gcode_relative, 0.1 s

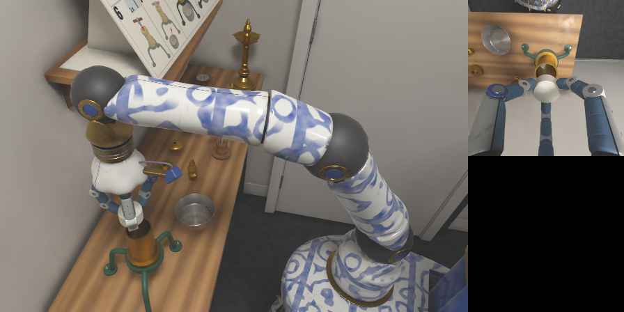R 517 220 253, 1 -1 -100, 27 96 0, 38, tips 0 -27 146, 24 14 146, -23 14 146. Base. Camera 209 516 773, 26 -68 -69, -92 -40 5

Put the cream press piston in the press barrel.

G91 G1 X-3.6 Y-0.5 Z-5.5 A0.0 B0.7 C0.0 S23.7
